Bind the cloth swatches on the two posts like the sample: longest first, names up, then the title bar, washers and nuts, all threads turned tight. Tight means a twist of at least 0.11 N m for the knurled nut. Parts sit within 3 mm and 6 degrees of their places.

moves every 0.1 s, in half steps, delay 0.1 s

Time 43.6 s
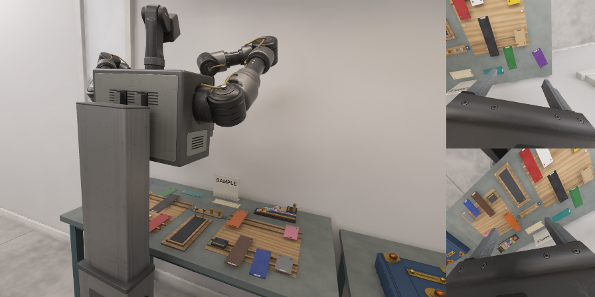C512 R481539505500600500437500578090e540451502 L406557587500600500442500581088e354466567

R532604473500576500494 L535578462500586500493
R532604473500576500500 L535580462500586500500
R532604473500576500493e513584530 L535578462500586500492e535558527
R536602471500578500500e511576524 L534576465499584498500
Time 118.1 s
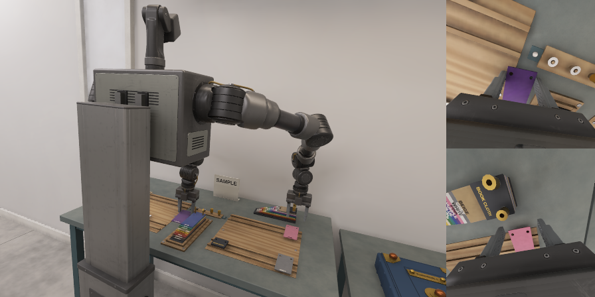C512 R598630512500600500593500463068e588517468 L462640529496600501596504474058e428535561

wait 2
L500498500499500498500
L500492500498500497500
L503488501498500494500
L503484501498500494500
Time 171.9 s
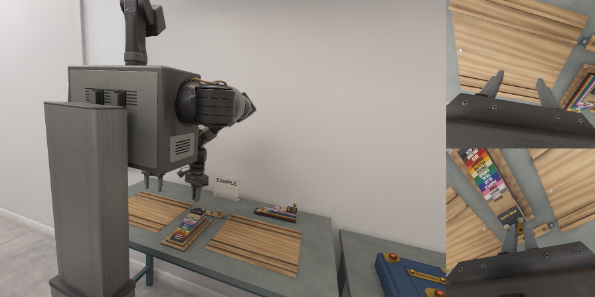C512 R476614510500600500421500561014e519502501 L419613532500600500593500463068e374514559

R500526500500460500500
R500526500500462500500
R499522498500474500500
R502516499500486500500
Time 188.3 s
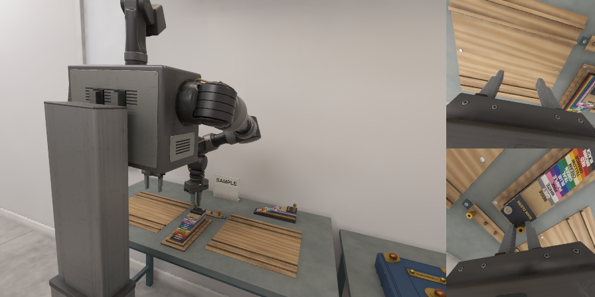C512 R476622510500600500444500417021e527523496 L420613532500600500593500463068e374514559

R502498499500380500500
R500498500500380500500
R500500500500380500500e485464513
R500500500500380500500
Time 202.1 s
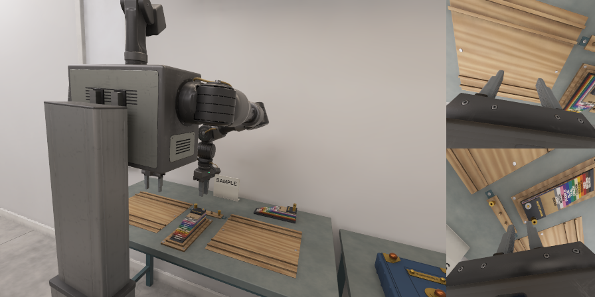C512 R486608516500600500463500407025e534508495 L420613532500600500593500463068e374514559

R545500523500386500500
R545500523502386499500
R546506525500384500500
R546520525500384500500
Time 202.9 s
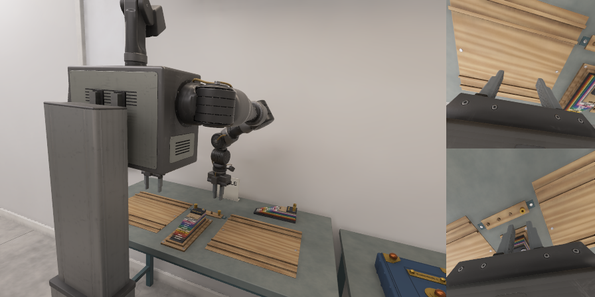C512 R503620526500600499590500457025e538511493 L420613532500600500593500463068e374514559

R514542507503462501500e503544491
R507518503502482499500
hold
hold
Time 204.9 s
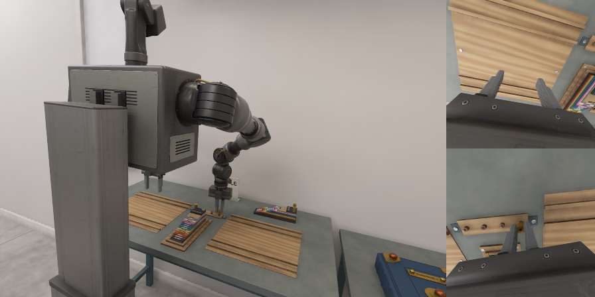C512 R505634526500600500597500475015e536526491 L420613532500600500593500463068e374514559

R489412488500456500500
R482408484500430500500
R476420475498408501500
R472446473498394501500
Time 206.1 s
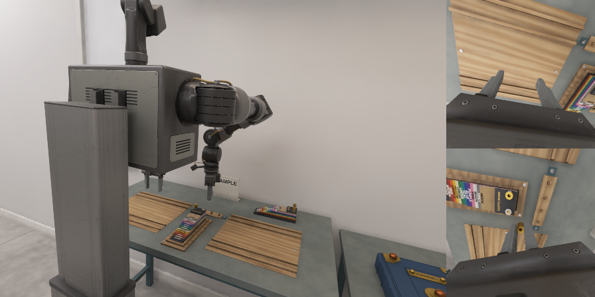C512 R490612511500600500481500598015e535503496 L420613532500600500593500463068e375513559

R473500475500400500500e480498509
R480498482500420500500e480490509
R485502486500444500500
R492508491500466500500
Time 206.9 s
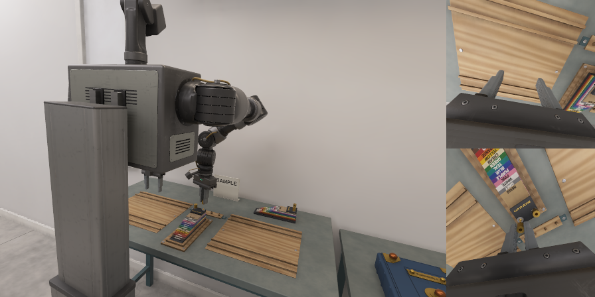C512 R485614506500600500426500567015e531504497 L420613532500600500593500463068e375513559

R500500500
hold
R500506500500492500500
R500514500500476500500
R500522500500464500500
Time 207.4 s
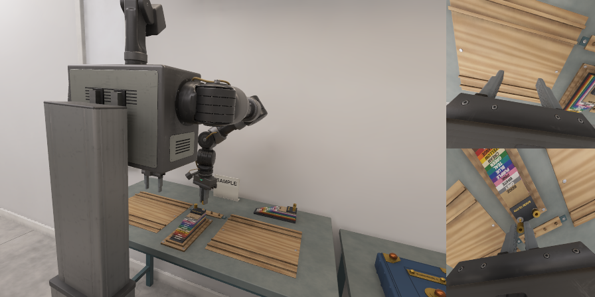C512 R486615506500600500422500562015e530504497 L420613532500600500593500463068e375513559

R500526500500460500500
R502524499500468500500
R500516500
R500510500
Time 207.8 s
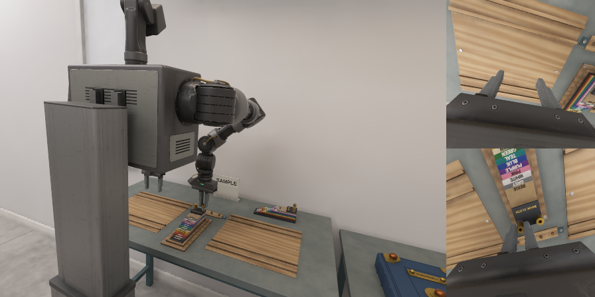C512 R486620506500600500410500544015e529507498 L419613532500600500593500463068e375513559

R500508500
R502506499500524500500
R500504500500568500500
R500504500500604500500
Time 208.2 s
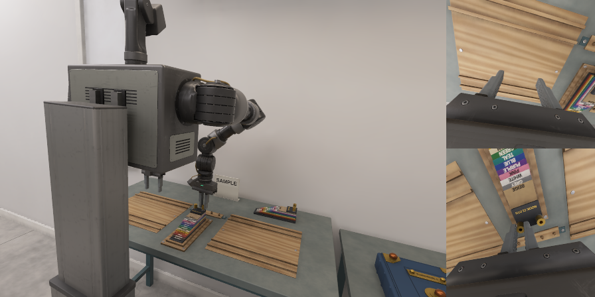C512 R486620506500600500420500561015e530509497 L419613531500600500593500463068e375513559

R500504500500620500500
R500504500500622500500
R500504500500622500500
R500504500500622500500e514528488
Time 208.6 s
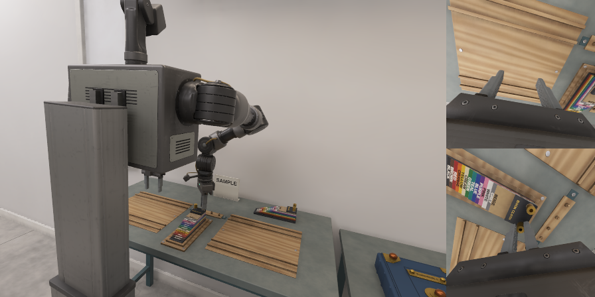C512 R486620506500600500490500599015e533515495 L420613531500600500593500463068e375513559

R500504500500624500500
R500504500500624500500
R500504500500622500500
R500504500500622500500
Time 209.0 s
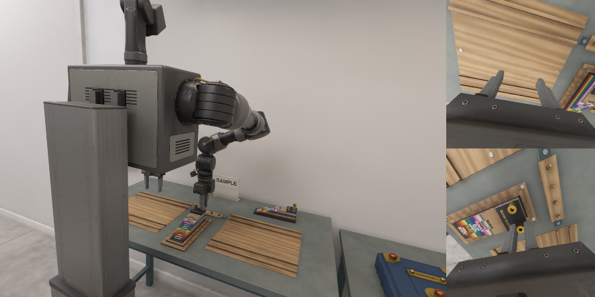C512 R486620506500600500567500574015e536520492 L420613531500600500593500463068e375513559

R500504500500622500500
R500504500500622500500e505526489
R500504500500622500500
R500504500500624500500e502510496
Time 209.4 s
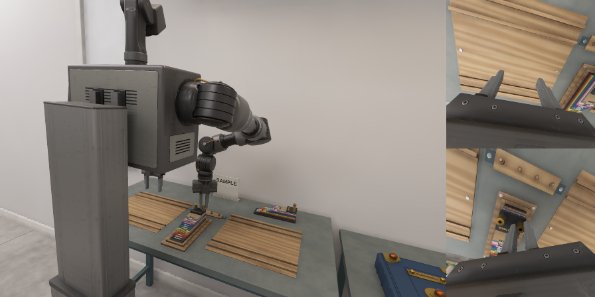C512 R485620506500600500600500501015e538525490 L419613531500600500593500463068e375513559

R500504500500624500500e501508497
R500504500500622500500e500502500
R500504500500622500500e500500500
R500504500500622500500
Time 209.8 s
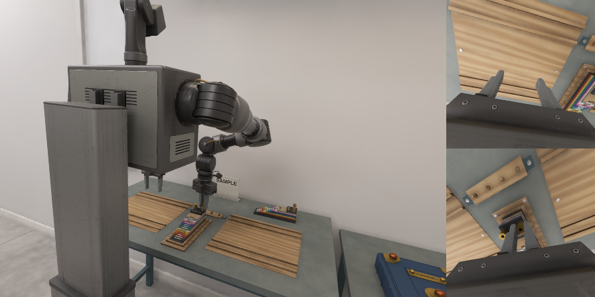C512 R485620506500600500567500426015e538526490 L419613531500600500593500463068e375513559

R500504500500622500500e498500501
R502504499500622500500
R502504499500622500500e497496502
R502504499500622500500e498498501
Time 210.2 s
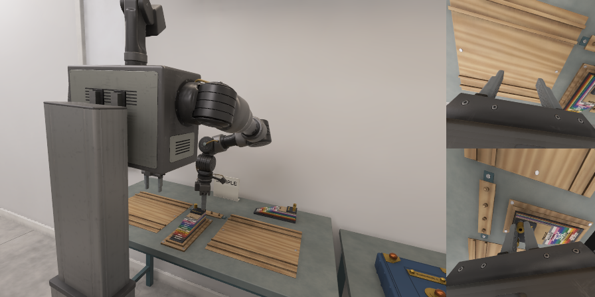C512 R485620506500600500490500400015e538526490 L419613532500600500593500463068e375513559

R502504499500622500500
R502504499500624500500e499506498
R502504499500622500500
R502504499500622500500e497498502
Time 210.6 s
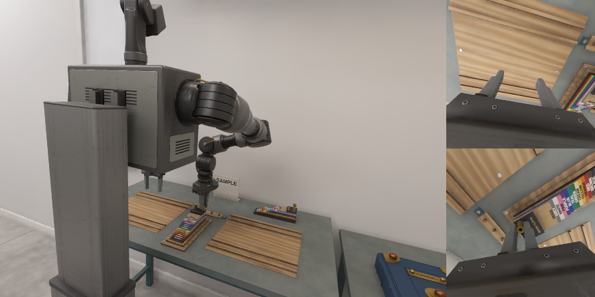C512 R485621506500600500420500441015e538527489 L419613532500600500593500463068e375513559

R502504499500622500500e498500501
R502504499500598500500
R502504499500552500500
hold
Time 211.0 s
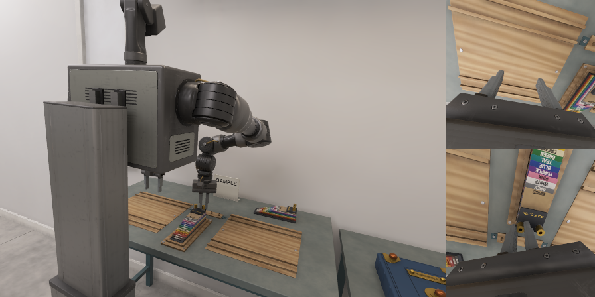C512 R486621506500600500400500499015e538527489 L419613532500600500593500463068e375513559

R500504500500504500500
hold
hold
R500504500500454500510
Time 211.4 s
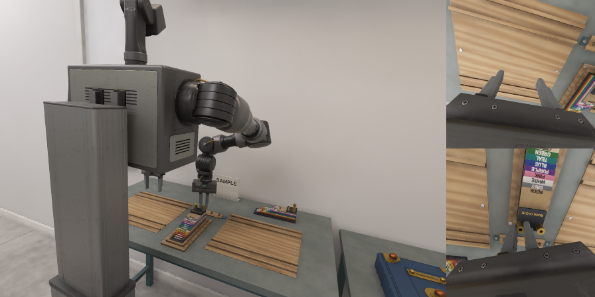C512 R486621507500600500400500501015e538527489 L419613531500600500593500463068e375513559

R500504500500408500506e495480511
R502504499500382500500
R500500500500380500500
R499498498500380500500e492468513
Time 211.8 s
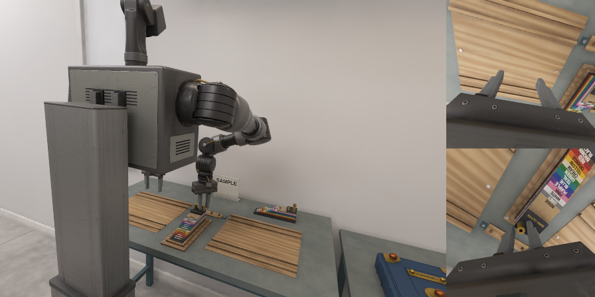C512 R486621506500600500417500444021e537524491 L420613532500600500593500463068e375513559

R500498500500380500500
R500500500500380500500
R500500500500380500500
R500500500500378500500e483472514
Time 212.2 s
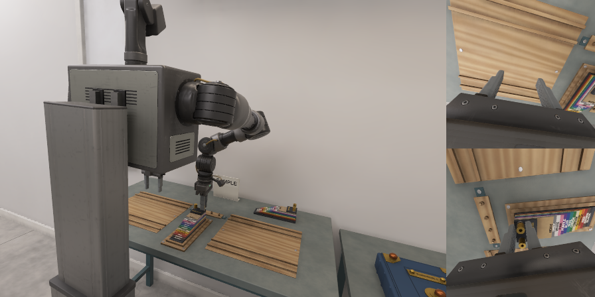C512 R486621506500600500496500400021e535518494 L419613531500600500593500463068e375513559

R500498500500378500500
R499498498500378500500
R501498497500380500500e492488506
R500500500500380500500
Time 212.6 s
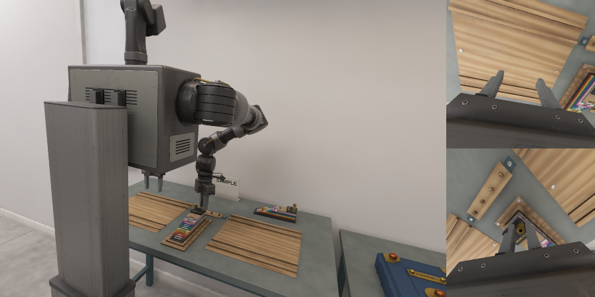C512 R485621506500600500572500430021e532513496 L419613532500600500593500463068e375513559

R500500500500380500500e500502500
R501500502500380500500
R500500500500380500500e503506498
R500498500500380500500
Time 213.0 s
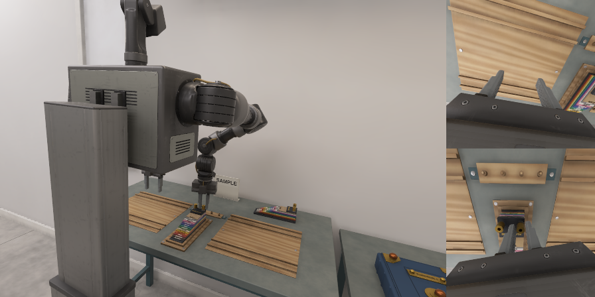C512 R486621507500600500600500507021e532512496 L420613532500600500593500463068e375513559

R499500498500380500500e505506497
R500500500500380500500
R500500500500380500500e505506497
R500500500500378500500
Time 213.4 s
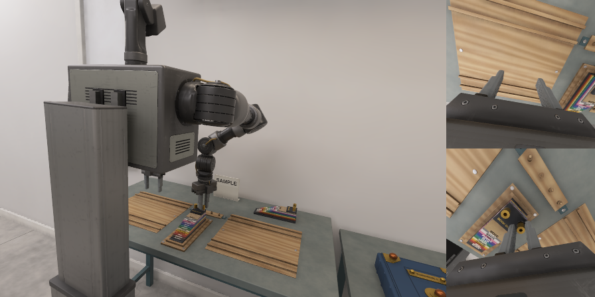C512 R486621507500600500563500578021e531512496 L419613532500600500593500463068e375513559

R500500500500378500500e503506498
R502500499500380500500
R502500499500382500500e503504498
R500498500500380500500
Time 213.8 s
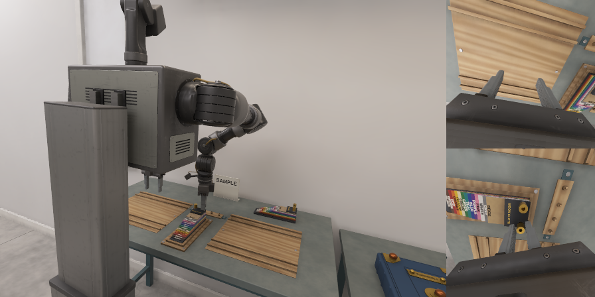C512 R486621506500600500484500599021e532512496 L420613532500600500593500463068e375513559

R499500498500380500500
R500500500500380500500
R500500500500396500486
R500498500500472500500
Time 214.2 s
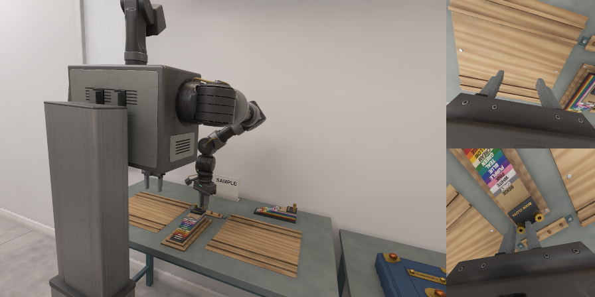C512 R486621507500600501418500557021e529508498 L419613532500600500593500463068e375513559

R502500499500558500500
R502500499500608500500
R500500500500618500500
R500500500500620500500
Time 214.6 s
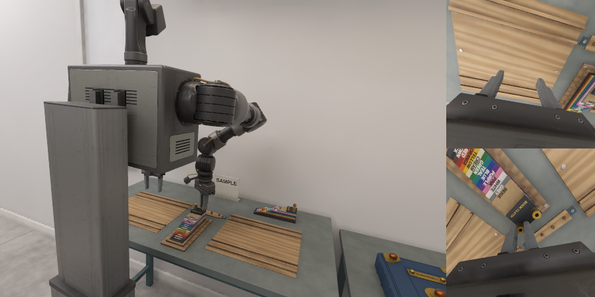C512 R486621506500600500461500592015e532512496 L420613532500600500593500463068e375513559

R500500500500620500500
R500500500500620500500
R500500500501620502500
R500500500501622502500
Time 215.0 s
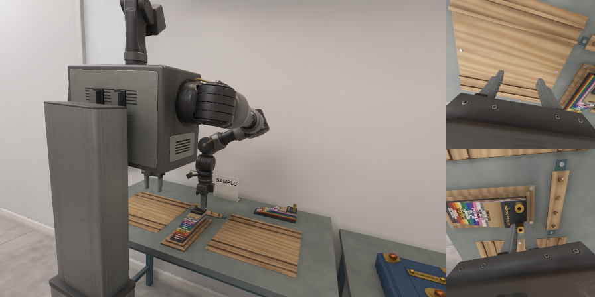C512 R486621506500600500542500591015e535519493 L419613532500600500593500463068e375513559

R499500498500620500500
R499500498500620500500
R497500499500620500500
R500500500500620500500e506520491
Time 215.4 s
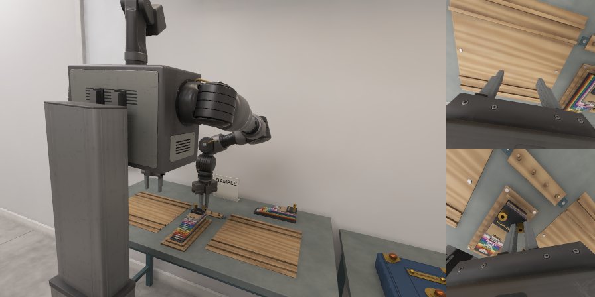C512 R486621506500600500595500530015e537525490 L420613532500600500593500463068e375513559

R500500500500620500500
R500500500500620500500e502502499
R500500500500620500500
R499500498500620500500e498492504
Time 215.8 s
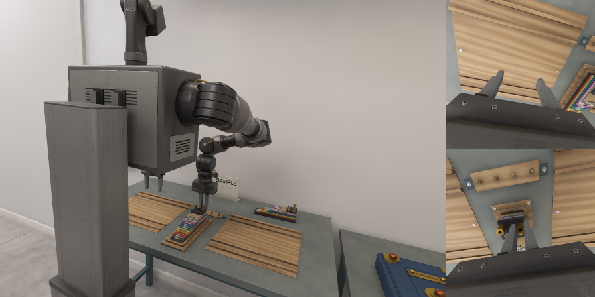C512 R486621506500600500591500459015e538527490 L420613532500600500593500463068e375513559

R499500498500620500500
R499500498500620500500e501494502
R500500500500620500500e498498501
R500500500500620500500
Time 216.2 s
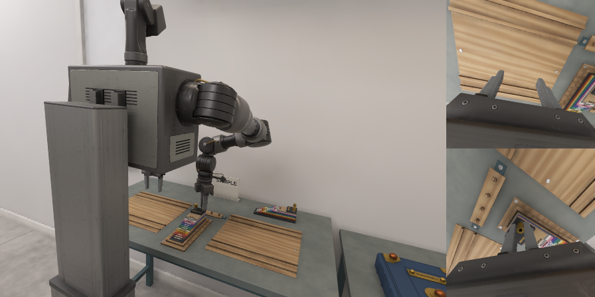C512 R486621506500600500531500405015e538526490 L420613532500600500593500463068e375513559

R500500500500620500500e500502500
R500500500500620500500e500500500
R500500500500620500500e497498502
R500500500500622500500e500500500
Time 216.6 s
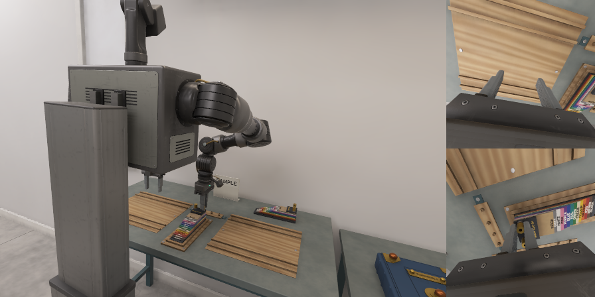C512 R486621506500600500451500413015e538526490 L420613532500600500593500463068e375513559

R500500500500622500500e500502500
R500502500500620500500e497498502
R500502500500612500500
R500500500500572500500
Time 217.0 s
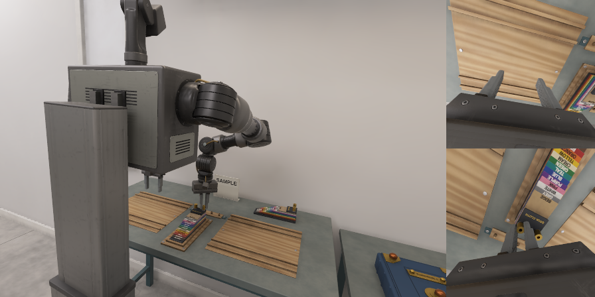C512 R486621506500600500401500488015e538527489 L420613532500600500593500463068e375513559

R500500500500530500500
R500500500500506500500
hold
hold
R500500500500454500510e496486508
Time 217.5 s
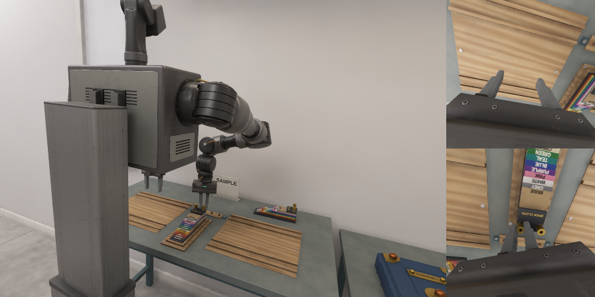C512 R486621506500600500400500501015e538528489 L420613532500600500593500463068e375513559

R500500500500408500506
R500500500500382500500
R499500498500380500500e490472514
R499500498500378500500
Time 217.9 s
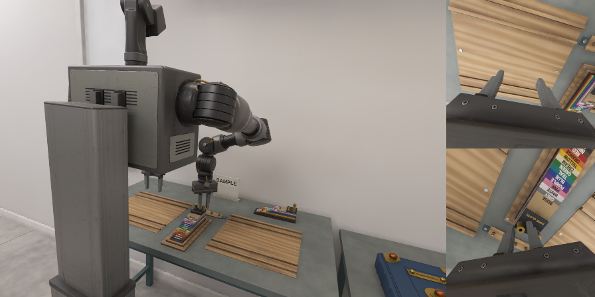C512 R486621507500600500417500444021e537523491 L420613532500600500593500463068e375513559

R500500500500380500500
R500500500500380500500e487470513
R500500500500380500500
R500498500500378500500
